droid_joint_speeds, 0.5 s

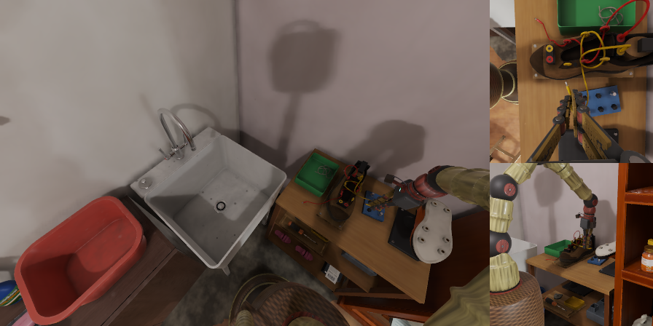R joints 6 16 24 92 12 49 75, 608 -18 124, 1 15 -99, 100 2 1, 2. Torso joints 160. Base. Head 39 54. Camera 35 236 842, 46 37 -81, 62 -78 0

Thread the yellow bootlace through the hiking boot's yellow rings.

[-0.04, -0.04, 0.02, 0.06, 0.05, -0.09, 0.29, 1.00, 0.000, 0.000, 0.000, 0.000, 0.00, 0.00]
